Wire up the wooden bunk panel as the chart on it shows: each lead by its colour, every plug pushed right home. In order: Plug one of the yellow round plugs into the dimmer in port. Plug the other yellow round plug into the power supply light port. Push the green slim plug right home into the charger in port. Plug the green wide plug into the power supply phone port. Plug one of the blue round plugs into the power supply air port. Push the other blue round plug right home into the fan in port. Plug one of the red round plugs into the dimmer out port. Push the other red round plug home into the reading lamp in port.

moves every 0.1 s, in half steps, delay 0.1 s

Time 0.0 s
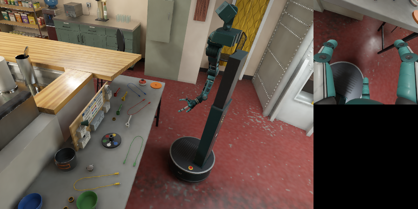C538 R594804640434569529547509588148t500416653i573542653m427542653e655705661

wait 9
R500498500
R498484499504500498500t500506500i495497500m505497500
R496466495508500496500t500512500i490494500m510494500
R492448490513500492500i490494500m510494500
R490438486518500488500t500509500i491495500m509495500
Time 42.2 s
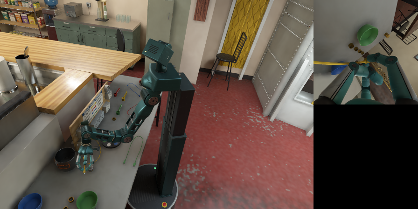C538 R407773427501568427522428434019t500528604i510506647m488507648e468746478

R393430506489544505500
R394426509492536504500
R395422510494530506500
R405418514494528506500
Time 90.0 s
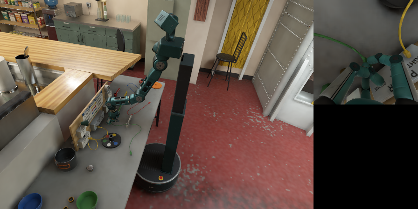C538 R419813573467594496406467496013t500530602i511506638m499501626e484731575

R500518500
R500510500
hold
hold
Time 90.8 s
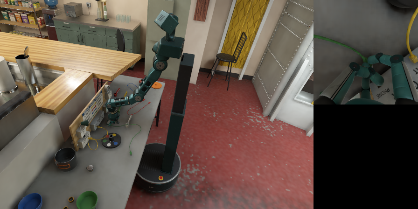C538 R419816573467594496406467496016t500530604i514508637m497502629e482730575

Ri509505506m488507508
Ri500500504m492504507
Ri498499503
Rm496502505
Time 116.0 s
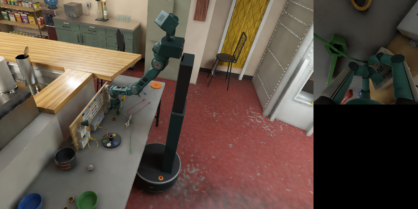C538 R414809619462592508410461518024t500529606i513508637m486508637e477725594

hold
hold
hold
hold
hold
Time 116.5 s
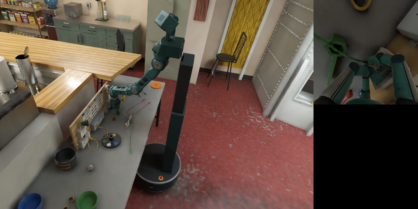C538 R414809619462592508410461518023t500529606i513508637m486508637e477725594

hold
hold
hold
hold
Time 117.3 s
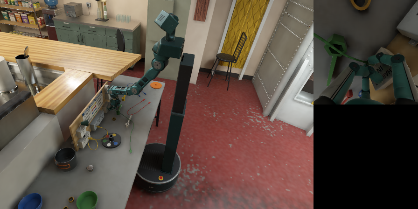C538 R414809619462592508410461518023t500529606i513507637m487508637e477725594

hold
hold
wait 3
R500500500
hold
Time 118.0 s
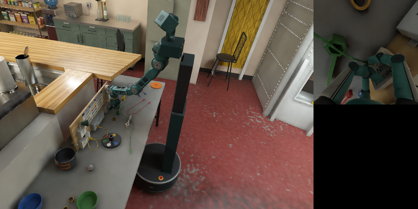C538 R414809619462592508410461518023t500529606i513508637m487508637e477725594

hold
hold
hold
hold
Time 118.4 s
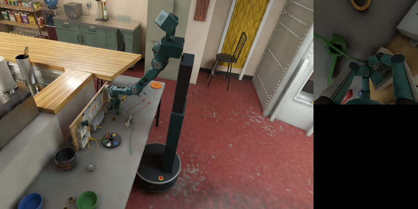C538 R414809619462592508410461518023t500529606i513508637m487508637e477725594

hold
R500500500
hold
hold
R503500499
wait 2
R498500499
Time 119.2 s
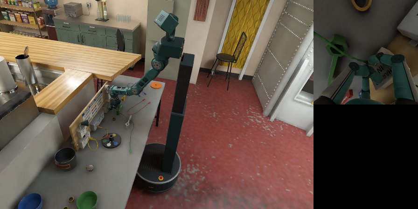C538 R415809619462592508410461518023t500529606i513508637m487508637e478725593

hold
R499498497
hold
hold
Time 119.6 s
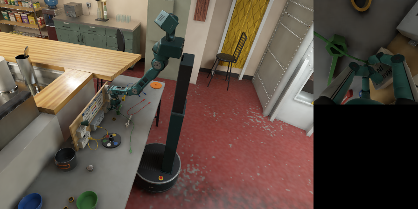C538 R415808618462592509410461518024t500529606i513508637m487508637e478725593

hold
hold
hold
hold
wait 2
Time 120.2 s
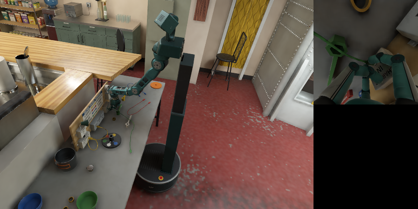C538 R415808618462592508410461518023t500529606i513508637m487508637e478725593

R499500502
hold
R497500501
R496500502
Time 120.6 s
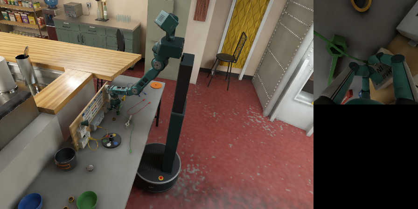C538 R415808618462592508409461518024t500529606i513508637m487508637e478725593

R494500501
hold
hold
hold
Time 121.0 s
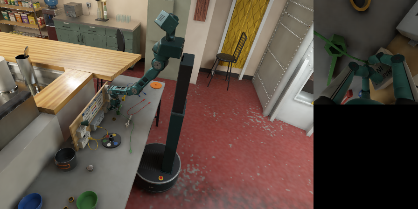C538 R414809618462592508409461518024t500529606i513508637m487508637e477725593

hold
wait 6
R500500500
hold
R503500499
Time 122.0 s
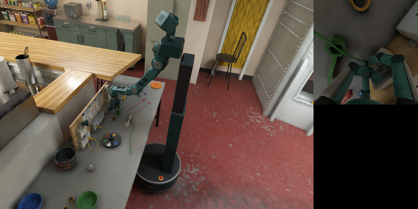C538 R414808618462592509410461518024t500529606i513508637m487508637e477725593

hold
hold
R500498500
R497498501
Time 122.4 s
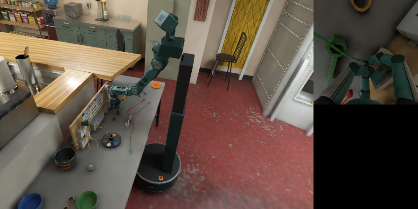C538 R415808618462592508410461518023t500529606i513508637m487508637e478725593

hold
R494500501
hold
R494500501
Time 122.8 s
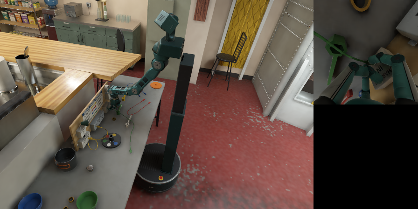C538 R414808618462592508409461518024t500529606i513508637m487508637e477725593

hold
hold
hold
hold
hold
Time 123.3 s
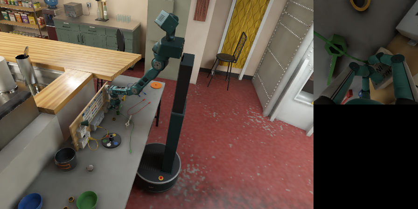C538 R414808618462592508409461518023t500529606i513508637m487508637e477725593

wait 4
R497502501
hold
R497504501
hold
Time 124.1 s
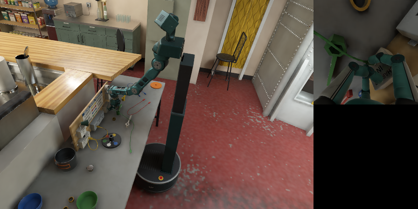C538 R414809618462592508410461518023t500529606i513508637m487508637e477725593

R500502500
R503500499
hold
R504500498
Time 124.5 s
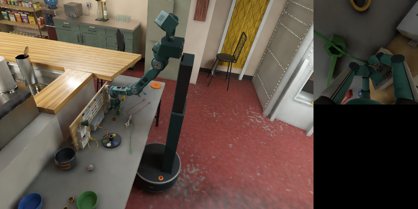C538 R414809618462592509410461518023t500529606i513508637m487508637e477725593

R503498499
hold
hold
hold
hold
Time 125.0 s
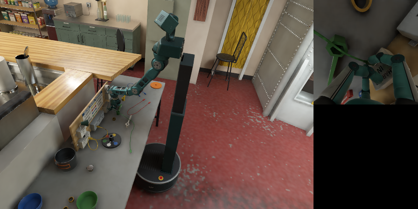C538 R415809618462592508410461518024t500529606i513508637m487508637e478725593

hold
hold
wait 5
R498500499
hold
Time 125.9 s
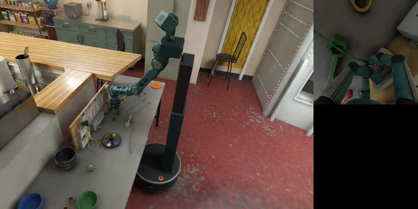C538 R415809618462592508410461518024t500529606i513508637m487508637e478725593

hold
hold
hold
hold
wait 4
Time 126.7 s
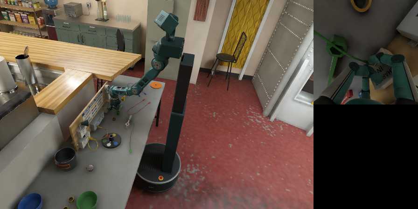C538 R415809618462592508410461518024t500529606i513508637m487508637e478725593

hold
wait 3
R498498499
hold
hold
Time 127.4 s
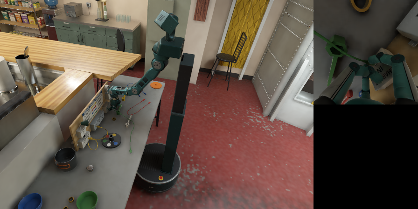C538 R415809618462592508410461518023t500529606i513508637m487508637e478725593

hold
hold
hold
hold
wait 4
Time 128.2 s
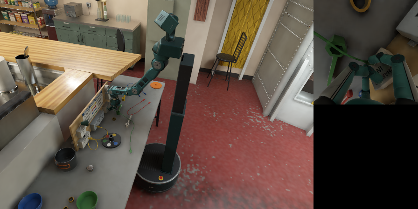C538 R414808618462592508410461518023t500529606i513508637m487508637e478725593

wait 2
R500498500
hold
R499498502
R497500501
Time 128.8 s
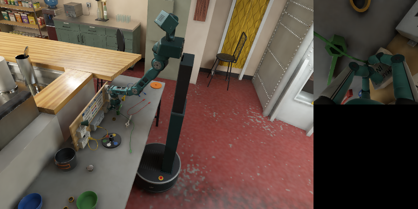C538 R414808618462592508410461518024t500529606i513508637m487508637e478725593

R496500502
R494500501
hold
hold
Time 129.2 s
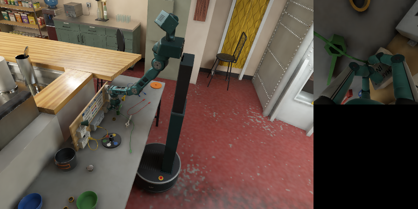C538 R414808618462592508409461518023t500529606i513508637m487508637e477725593

hold
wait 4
R499500502
R501498498
R508496496
